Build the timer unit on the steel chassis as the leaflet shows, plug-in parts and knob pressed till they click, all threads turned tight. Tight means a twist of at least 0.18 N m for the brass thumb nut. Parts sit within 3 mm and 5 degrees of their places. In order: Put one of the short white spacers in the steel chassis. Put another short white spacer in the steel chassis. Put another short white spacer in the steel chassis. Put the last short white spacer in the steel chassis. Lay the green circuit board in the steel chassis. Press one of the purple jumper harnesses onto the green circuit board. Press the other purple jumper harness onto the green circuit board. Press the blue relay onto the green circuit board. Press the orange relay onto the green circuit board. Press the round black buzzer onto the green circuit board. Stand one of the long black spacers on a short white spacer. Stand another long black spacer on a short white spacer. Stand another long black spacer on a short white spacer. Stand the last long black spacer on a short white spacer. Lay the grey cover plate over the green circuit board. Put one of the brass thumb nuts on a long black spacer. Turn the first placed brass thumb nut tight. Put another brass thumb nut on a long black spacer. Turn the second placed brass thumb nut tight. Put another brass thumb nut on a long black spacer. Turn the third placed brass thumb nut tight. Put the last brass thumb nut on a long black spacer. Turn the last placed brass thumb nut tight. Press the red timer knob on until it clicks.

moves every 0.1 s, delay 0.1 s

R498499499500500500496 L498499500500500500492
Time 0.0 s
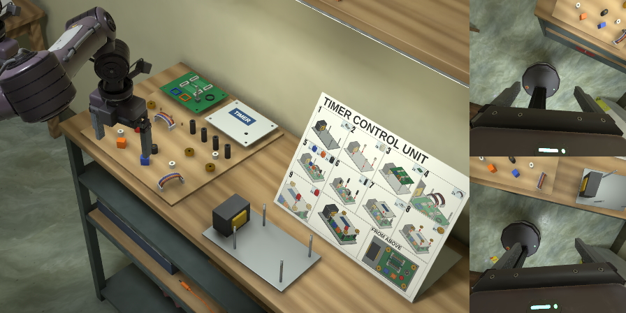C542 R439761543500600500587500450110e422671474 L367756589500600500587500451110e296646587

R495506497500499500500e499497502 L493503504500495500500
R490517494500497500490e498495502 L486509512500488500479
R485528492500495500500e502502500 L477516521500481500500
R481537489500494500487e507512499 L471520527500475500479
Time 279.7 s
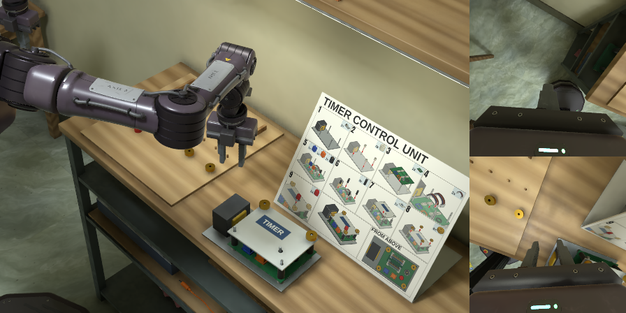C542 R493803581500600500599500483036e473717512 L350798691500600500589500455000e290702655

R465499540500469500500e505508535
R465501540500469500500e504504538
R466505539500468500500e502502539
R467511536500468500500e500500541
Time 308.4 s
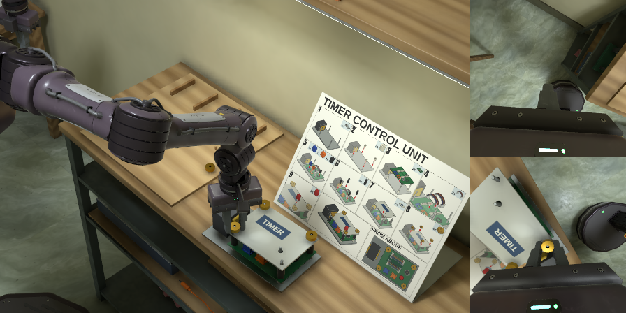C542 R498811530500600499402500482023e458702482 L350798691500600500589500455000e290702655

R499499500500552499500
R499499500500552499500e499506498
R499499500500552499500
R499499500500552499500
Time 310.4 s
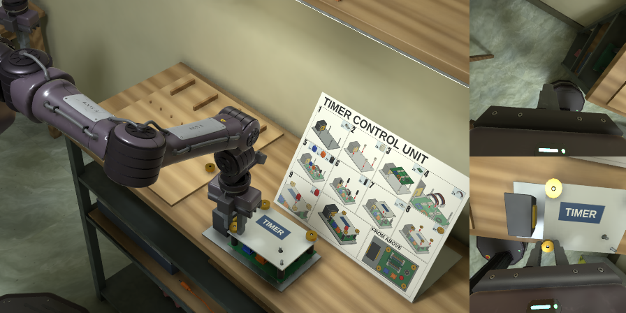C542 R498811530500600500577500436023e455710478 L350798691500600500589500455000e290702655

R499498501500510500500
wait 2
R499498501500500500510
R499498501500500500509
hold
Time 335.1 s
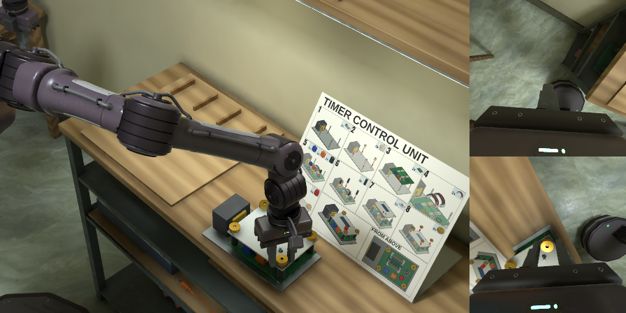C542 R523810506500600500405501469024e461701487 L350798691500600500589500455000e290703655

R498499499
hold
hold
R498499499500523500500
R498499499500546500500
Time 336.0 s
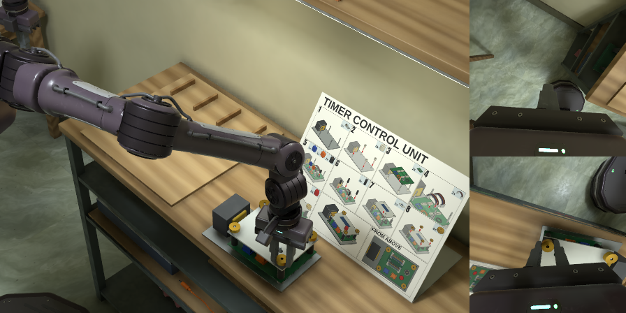C542 R523810505500600500415500553023e461702486 L350798691500600500589500455000e290703655

R498499499500554500500
R498499499501554500500
R498499499500554500500
R498499500500555500500e501508500
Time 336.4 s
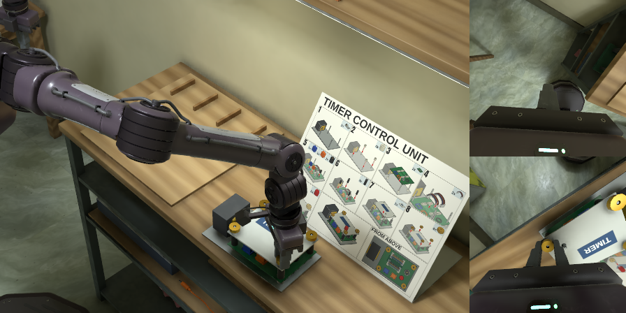C542 R523810505501600500493500600023e460704485 L350798691500600500589500455000e290703655

R498499500501555500500
R498499500501554500500
R498499499501554500500
R498499500501555500500
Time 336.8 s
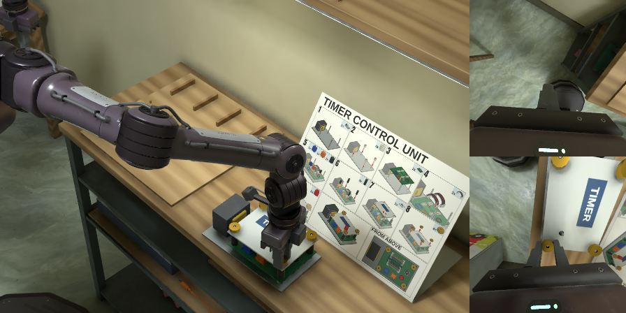C542 R523810505501600500561500579023e460705484 L350798691500600500589500455000e290703655

R498499500500555500500e501509500
R498499500501554500500
R498499500501554500500
R498499500501554500500
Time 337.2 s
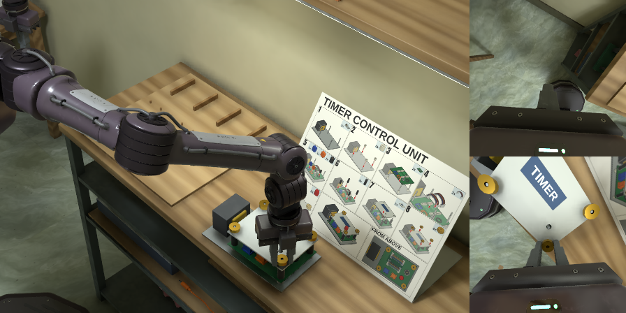C542 R523810505501600500600499497023e459708483 L350798691500600500589500455000e290703655

R498499500500555500500
R498499500500555500500
R498499500501554500500e500508500
R498499500501554500500
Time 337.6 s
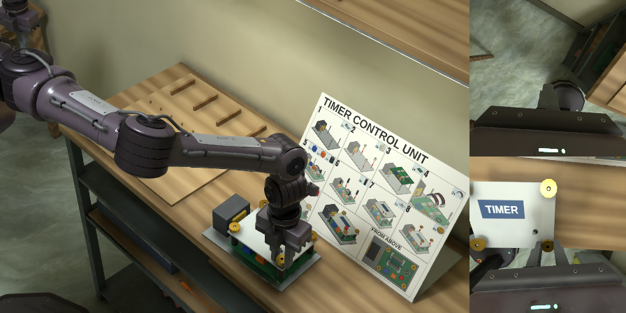C542 R523811505501600500564499423023e459710483 L350798691500600500589500455000e290703655

R498499500501554500500
R498499500501555500500
R498499500501555500500
R498499500501554500500e501508501
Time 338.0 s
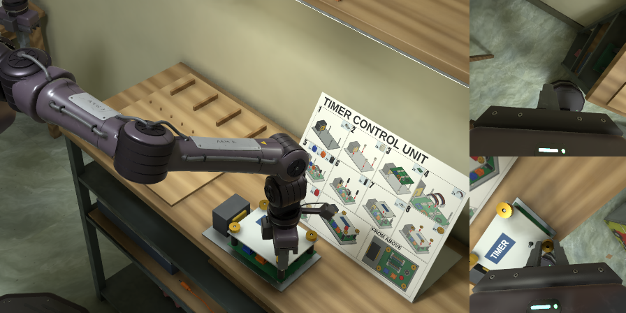C542 R523811505500600499496499400023e459712482 L350798691500600500589500455000e290703655

R498499500501554500500
R498499500501551500510
R498499500501532499509
hold
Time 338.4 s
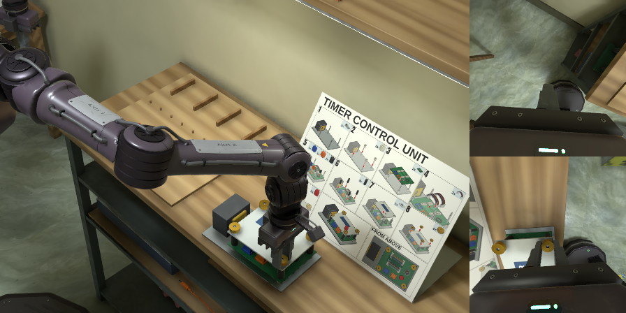C542 R523811505500600499428499430023e458714482 L350798691500600500589500455000e290703655

R498499500501501500500
hold
hold
R500499499501496499500
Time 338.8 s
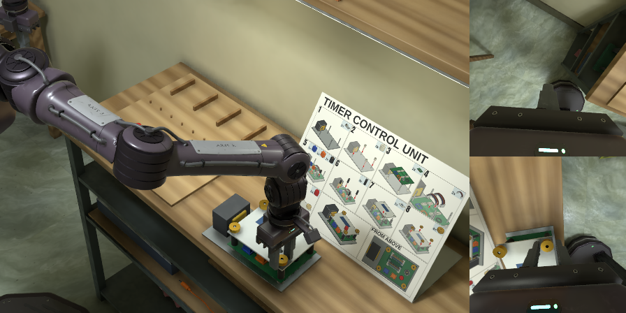C542 R523811506500600500426500433032e458715482 L349798691500600500589500455000e290703655

R500499499500477499500
R499499500500456500500e504497504
R498499500500448500500
R499498500500447500500
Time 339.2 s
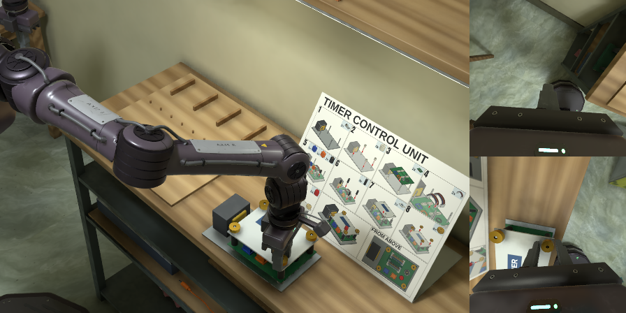C542 R523811505500600500472501404032e458713482 L350798691500600500589500455000e290703655

R499498500500446500500
R498499500500446499500
R498499499500446499500e501498501
R499499499499446500500
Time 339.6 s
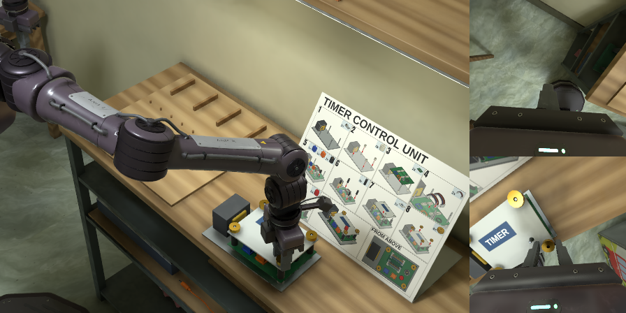C542 R523811506500600501543500410032e459711483 L350798691500600500589500455000e290703655

R499499499499446500500
R498499499500446499500
R499499500500446499500
R499499500500446500500
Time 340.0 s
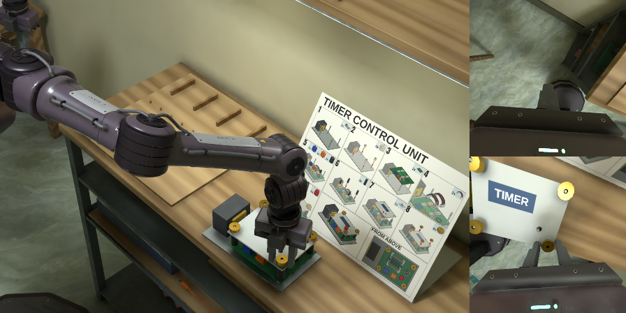C542 R523811505501600500598499481032e459708483 L350798691500600500589500455000e290703655

R499499500500446500500e504498503
R499499499500447499500
R499498500500447499500
R498499500499446500500
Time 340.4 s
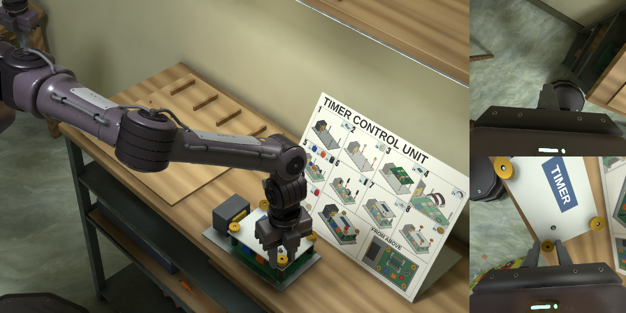C542 R523811505501600501581499559032e460706484 L350798691500600500589500455000e290703655

R498499500499446500500e503499503
R499499500500446500500
R499499499500446500500
R499499499500446499500
